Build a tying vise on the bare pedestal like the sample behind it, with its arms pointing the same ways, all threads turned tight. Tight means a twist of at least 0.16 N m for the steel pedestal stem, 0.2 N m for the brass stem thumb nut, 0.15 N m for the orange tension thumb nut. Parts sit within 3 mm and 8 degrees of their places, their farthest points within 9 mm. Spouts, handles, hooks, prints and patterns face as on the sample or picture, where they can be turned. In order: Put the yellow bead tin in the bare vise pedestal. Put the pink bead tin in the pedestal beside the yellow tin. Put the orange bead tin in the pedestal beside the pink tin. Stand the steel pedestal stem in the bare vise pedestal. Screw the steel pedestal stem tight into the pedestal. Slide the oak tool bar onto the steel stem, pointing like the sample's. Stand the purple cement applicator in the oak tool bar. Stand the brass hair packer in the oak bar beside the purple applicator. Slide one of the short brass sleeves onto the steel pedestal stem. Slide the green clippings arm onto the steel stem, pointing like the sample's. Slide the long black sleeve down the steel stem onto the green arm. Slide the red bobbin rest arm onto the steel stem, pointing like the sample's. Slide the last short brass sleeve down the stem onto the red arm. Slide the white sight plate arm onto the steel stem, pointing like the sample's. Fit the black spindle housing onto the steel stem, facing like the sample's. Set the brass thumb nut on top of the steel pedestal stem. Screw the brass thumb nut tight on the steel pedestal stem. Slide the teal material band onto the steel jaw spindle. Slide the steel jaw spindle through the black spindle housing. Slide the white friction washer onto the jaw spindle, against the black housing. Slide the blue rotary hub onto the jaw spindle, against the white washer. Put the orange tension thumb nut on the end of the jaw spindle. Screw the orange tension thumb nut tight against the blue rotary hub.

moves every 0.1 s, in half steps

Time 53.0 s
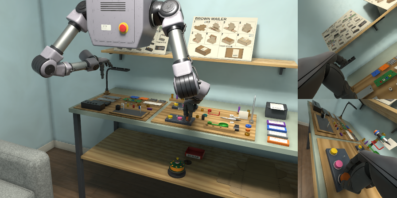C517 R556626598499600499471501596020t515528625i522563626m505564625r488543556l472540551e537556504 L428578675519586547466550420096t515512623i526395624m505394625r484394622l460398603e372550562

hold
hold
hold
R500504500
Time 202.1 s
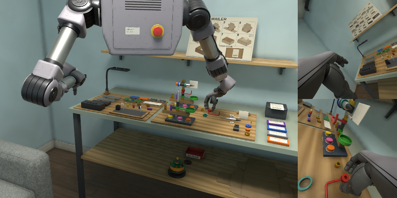C517 R601633653491599495455500589036t515521624i523572625m505572625r489540566l473537559e583548572 L403578582494586550510550414096t515512623i526395624m505394625r484394622l460398603e410550457

hold
R500504500
hold
hold
Rt500502500i500498500m500498500
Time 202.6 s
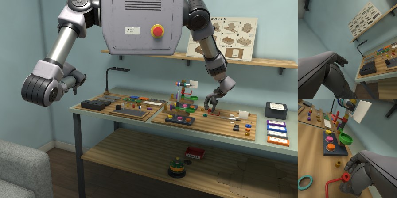C517 R601634653491600495455500589036t515521624i523572625m505572625r489540566l473537559e583547574 L403578582494586550510550414096t515512623i526395624m505394625r484394622l460398603e410550457

Rt500505500i500495500m500495500
Rm500495500
Rt500504500i500495500m500495500
Rt500504500i500495500m500495500
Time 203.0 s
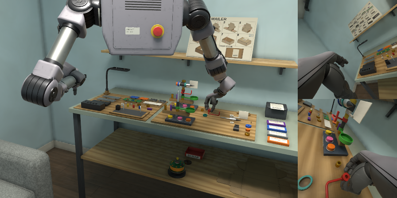C517 R601634653491600495455500589025t515526624i522567625m505566625r489540566l473537559e583547574 L403578582494586550510550414096t515512623i526395624m505394625r484394622l460398603e410550457

Rt500504500i500495500m500495500
Rt500504500i499495500m500495500
Rt500501500i499495500m500495500
Ri500499500m500499500
Rt500507498i500498499m500497498r500500499l500500499
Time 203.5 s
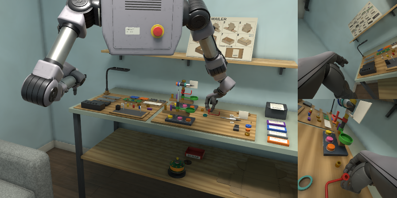C517 R601634653491600495455500589019t515527625i522562626m505562626r489540566l473537559e583547574 L403578582494586550510550414096t515512623i526395624m505394625r484394622l460398603e410550457

Rt501514496i500496498m500496497r500500497l500500497
Rt501516496i499493498m500494497
Rt501514496r500500497l500500497
Rm500492497r500500497l500500498
